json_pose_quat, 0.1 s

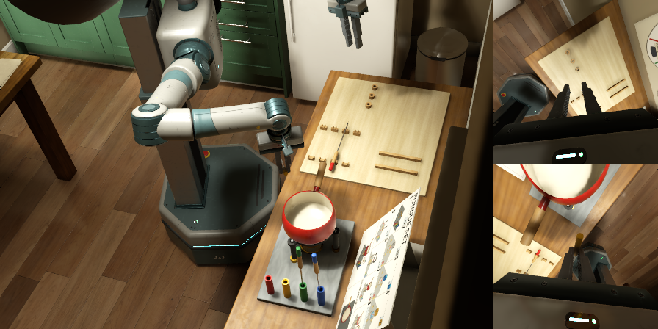R 378 -567 185, -1 12 -99, -99 -16 -1, 11. L 615 -90 270, 15 -13 -98, 75 -63 20, 30. Base. Camera 519 -1809 1588, -14 66 -74, 99 6 -13
{"right": {"position": [0.378, -0.567, 0.185], "rotation": [0.044, -0.761, 0.646, 0.044], "gripper": 0.011}, "left": {"position": [0.615, -0.090, 0.270], "rotation": [0.091, 0.903, 0.418, 0.041], "gripper": 0.030}, "base": [0.000, 0.000, 0.000]}

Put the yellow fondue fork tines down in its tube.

{"right": {"position": [0.367, -0.625, 0.211], "rotation": [-0.019, -0.803, 0.595, -0.029], "gripper": 0.000}}
